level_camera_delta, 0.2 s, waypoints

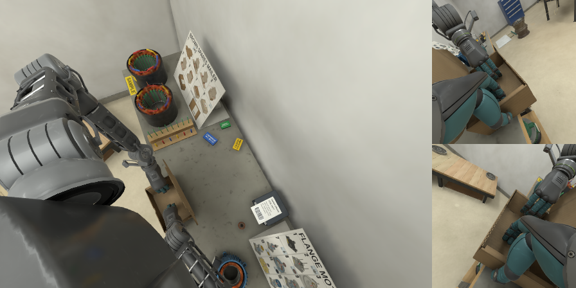R -191 909 -19, 6 99 -12, -51 13 85, 65, tips 15 6 124, 21 86 125, 4 85 124, -12 82 121. L -268 895 139, 1 100 1, -47 -1 89, 20, tips 16 -31 123, 21 -65 124, 4 -66 124, -13 -67 121. Base. Head 55 69. Camera 931, 0 93 36, 100 0 0

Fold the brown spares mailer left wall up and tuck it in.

R504511496496500496499t500502501i500500501m500502501r500500500 L502500501499501499484t499486496i500508498m500502499r500500500 B500500500
